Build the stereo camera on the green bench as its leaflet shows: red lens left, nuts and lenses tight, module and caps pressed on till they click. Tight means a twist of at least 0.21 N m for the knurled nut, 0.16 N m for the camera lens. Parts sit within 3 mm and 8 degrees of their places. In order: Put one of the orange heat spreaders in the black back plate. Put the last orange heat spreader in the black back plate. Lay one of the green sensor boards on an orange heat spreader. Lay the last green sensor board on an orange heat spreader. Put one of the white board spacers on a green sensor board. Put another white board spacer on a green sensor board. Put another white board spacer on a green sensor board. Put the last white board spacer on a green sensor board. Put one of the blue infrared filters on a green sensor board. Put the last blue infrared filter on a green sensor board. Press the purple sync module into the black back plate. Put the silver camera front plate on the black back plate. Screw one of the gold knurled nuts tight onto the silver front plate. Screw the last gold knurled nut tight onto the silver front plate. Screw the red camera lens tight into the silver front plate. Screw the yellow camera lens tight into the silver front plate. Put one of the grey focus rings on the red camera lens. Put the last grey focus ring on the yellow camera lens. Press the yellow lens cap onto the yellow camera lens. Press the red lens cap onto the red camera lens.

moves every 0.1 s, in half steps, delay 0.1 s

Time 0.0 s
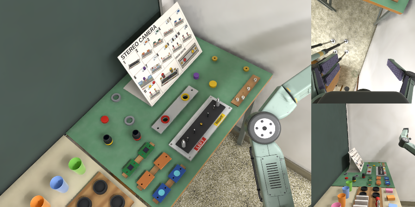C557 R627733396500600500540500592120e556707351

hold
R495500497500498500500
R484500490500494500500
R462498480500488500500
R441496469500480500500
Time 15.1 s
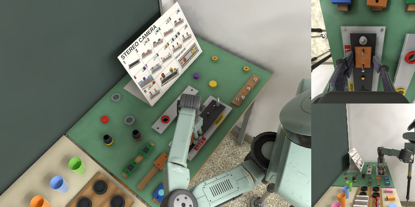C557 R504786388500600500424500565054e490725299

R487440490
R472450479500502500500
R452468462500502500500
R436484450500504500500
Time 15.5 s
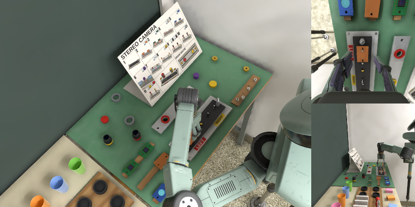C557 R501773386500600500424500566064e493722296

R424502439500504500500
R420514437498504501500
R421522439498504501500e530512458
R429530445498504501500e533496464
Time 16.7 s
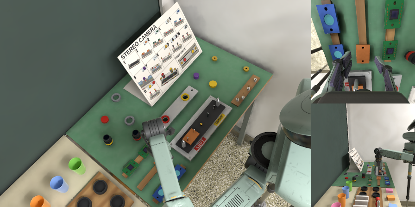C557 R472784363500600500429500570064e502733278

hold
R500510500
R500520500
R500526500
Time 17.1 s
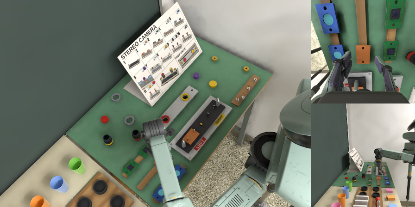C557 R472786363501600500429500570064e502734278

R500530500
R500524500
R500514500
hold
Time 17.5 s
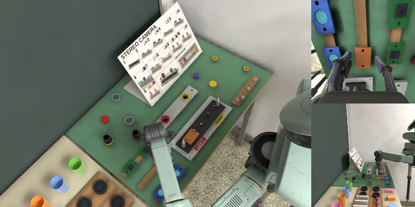C557 R472791363500600500429500570064e502737278

hold
R500500500500500500471
hold
hold
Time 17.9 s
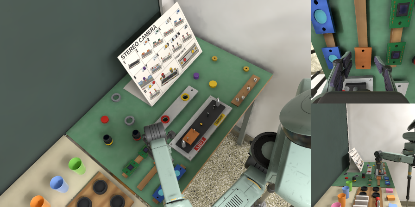C557 R472791363500600500429500570061e502737278

hold
hold
hold
hold
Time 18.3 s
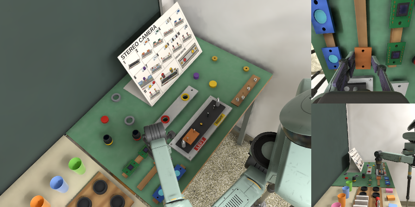C557 R472791363500600500429500570044e502737278

hold
hold
hold
R500488500
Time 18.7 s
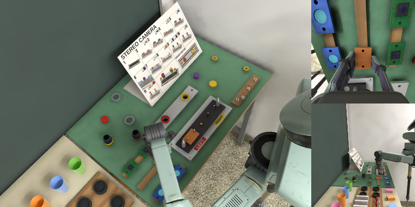C557 R472791363500600500429500570044e502737278

R501472502
R505450503
R511434509498498501500
R524432525
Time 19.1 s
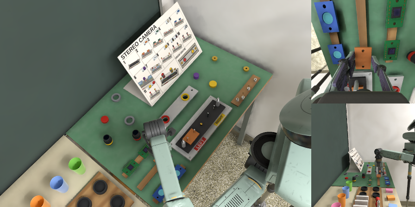C557 R473784363500600500429500570044e502734278

R541440541500498500500
R557452557
R569466565500498500500
R573478569500496500500
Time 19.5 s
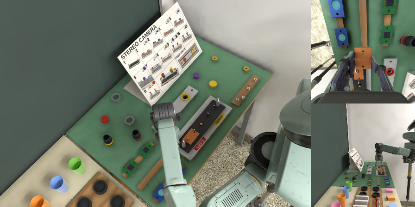C557 R483772373500600500428500569044e500725284

R574486571
R575490572502498499500e465482567
R575490572502498499500e457496576
R575490572502498499500e462492582
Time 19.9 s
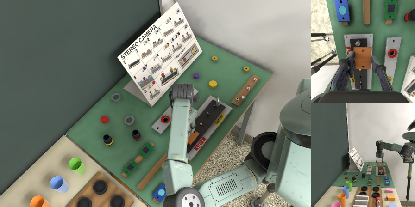C557 R499769389499600499426500567044e494718298

R575492575502498499500e460500595
R572494572502498499500e465502598
R571500571502498499500e469510605
R569510565502496499500e480506599
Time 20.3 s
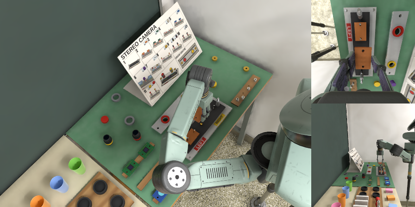C557 R516767405500600500425500566044e485717318

R558522556e491500582
R541532539e488518563
R525538523e484538546
R510534512e487534525
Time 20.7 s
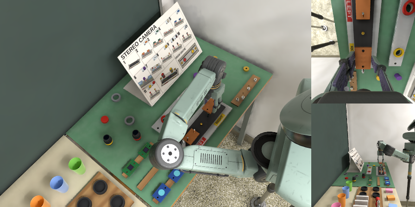C557 R527773416500600500424500565044e482719338

R503522503500498500500e495514507
R500510500e497506500
R499504498
hold
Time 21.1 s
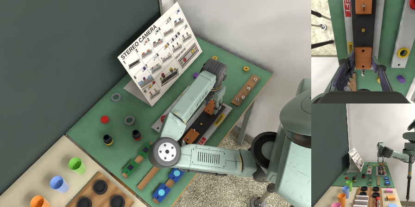C557 R528777417500600500423500564044e480723341

hold
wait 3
R500506500500502500500
R500514500
R500514500
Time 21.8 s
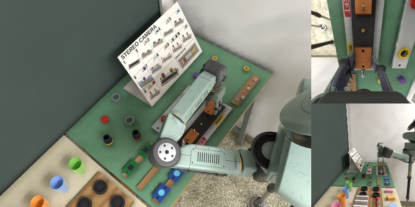C557 R528779417500600500424500565044e479724341

R499512498
R499516498
R500522500
R500526500
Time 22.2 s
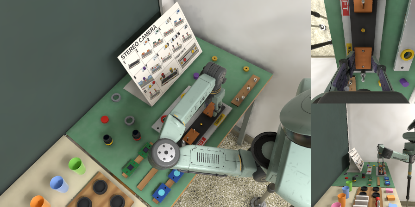C557 R528783417500600500424500565044e479726341

R500528500
R500522500
R500514500
R500506500
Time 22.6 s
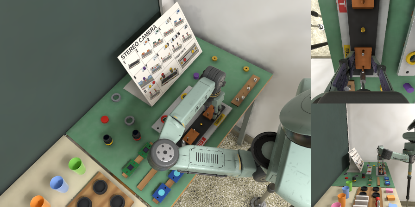C557 R528788417500600500424500565044e478728341

hold
hold
R500502500500500500514
R500502500500500500510
hold
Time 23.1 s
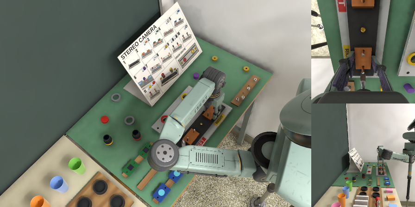C557 R528788417500600500424500565044e478728341

hold
hold
hold
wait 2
R500488500
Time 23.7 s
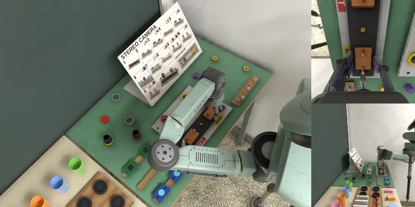C557 R528789417500600500424500565054e478728341

R500474500
R500454500
R497442497500500500510
R487444490
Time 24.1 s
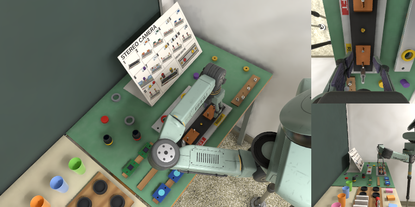C557 R528781417500600500424500565054e479726341

R472454482
R450466466
R431476454
R419488446
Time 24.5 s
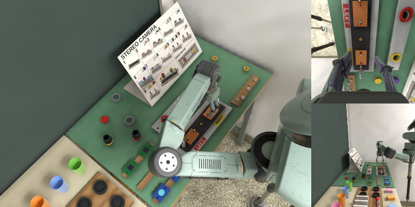C557 R520772411500600500424500565064e480724333

R416498445498500501500
R414502442e522502412
R412502441e528496416
R414502442e525506428
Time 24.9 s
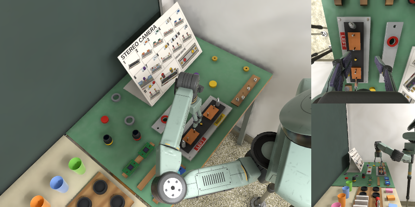C557 R501771399500600500424500565064e483728314

R412506444e532492433
R415504444e533490440
R414502442e525506449
R415504444
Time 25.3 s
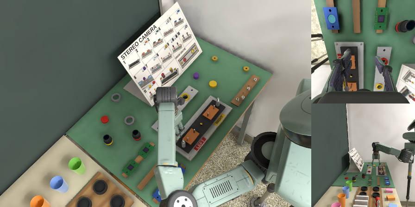C557 R482772386500600500424500565064e489727299

R414506442e523500462
R415504444e525482471
R415502444e519492476
R413506445
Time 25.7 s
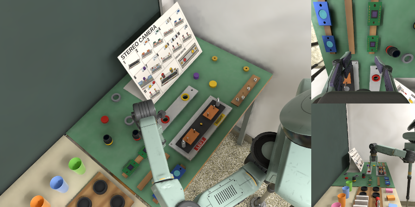C557 R463773373501600500424500565064e494728291

R416510445
R420516447
R427526452
R444536466
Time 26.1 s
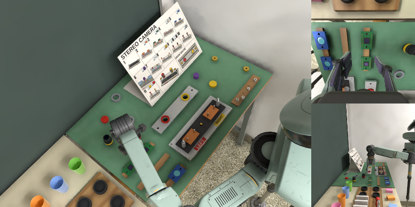C557 R445775361501600500424501565064e495731288

R463540479
R482532492
R496522498
R500512500
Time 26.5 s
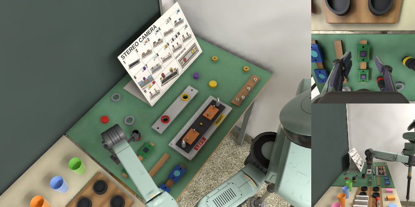C557 R438783357500600500424500565064e494735287

R500506500
hold
hold
hold
R498510501
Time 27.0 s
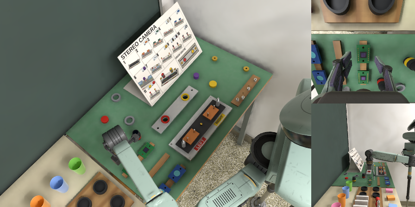C557 R438784357500600500424500565064e494736287

R498520501
R500528500
R500530500
R500524500
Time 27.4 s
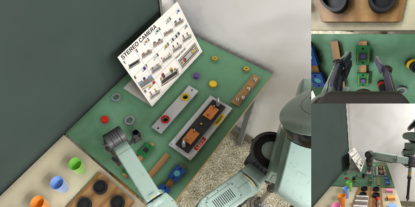C557 R438788357500600500424500565064e494738287

R500516500
hold
hold
R500500500500500500471
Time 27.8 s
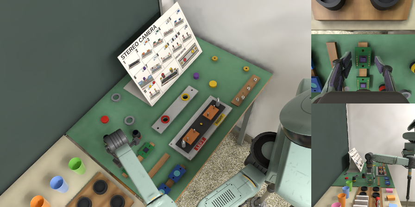C557 R438792357500600500424500565064e494739286

hold
hold
hold
hold
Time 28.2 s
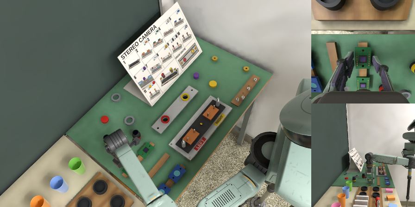C557 R438792357500600500424500565047e494739286

hold
hold
hold
hold
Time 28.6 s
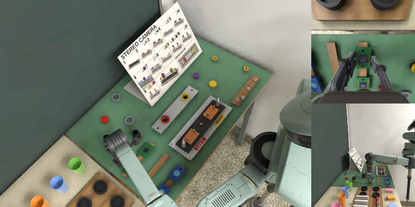C557 R438792357500600500424500565043e494739286

hold
R500488500
R501474502
R514460507
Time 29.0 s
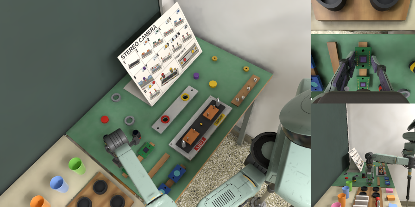C557 R438789357500600500424500565043e494738286

R529452515
R553452525
R575456536
R588466541
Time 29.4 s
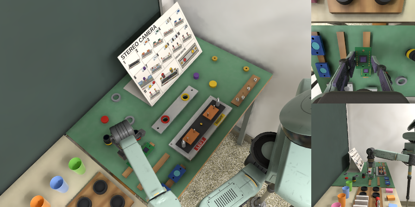C557 R447780361499600500424500565043e495734286

R590474544
R593478544
R593480544
R594480546
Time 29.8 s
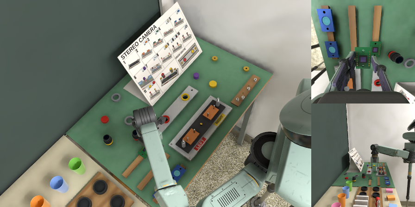C557 R467774370499600499424500565043e497728286

R593482547
R592484545
R594486546
R589496542
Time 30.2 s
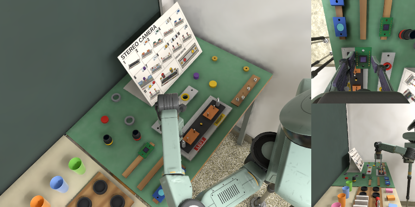C557 R488770380499600499424500565043e496723290

R577510537
R559524529
R538534520
R519532510
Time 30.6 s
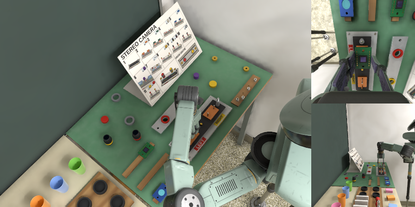C557 R503773387499600499424500565043e493718297

R505522503502498499500
R501512502
R500506500
hold
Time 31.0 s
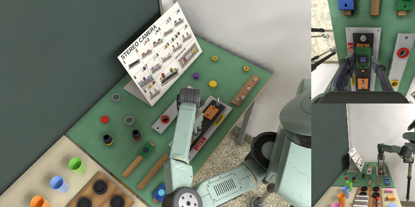C557 R504778388500600500423500564043e492720299

hold
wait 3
R499506498
R499512498500502500500
R499514498
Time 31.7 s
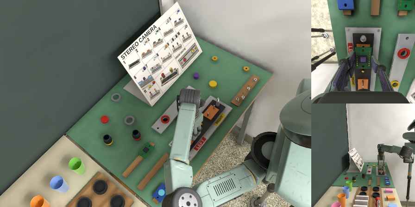C557 R504779388500600500423500564043e492720298

R500512500
R500512500
R500518500
R500524500
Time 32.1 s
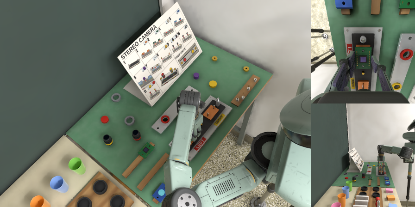C557 R504782388500600500424500565043e492721298

R500524500
R500518500
R500512500
R500506500
